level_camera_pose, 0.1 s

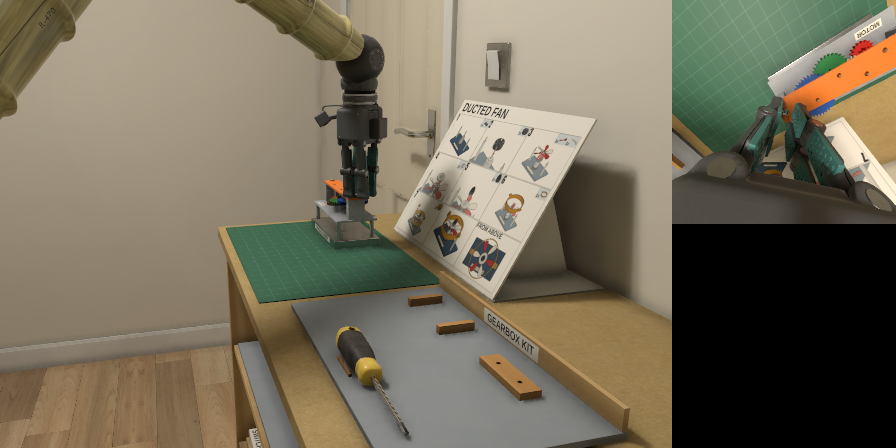R 42 244 1196, 0 100 1, 53 0 85, 15. Base. Camera 360, 0 25 97, 100 1 0
R510561549500600501553500585015 B500500500

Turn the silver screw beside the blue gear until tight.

R511561550500600501508499600015
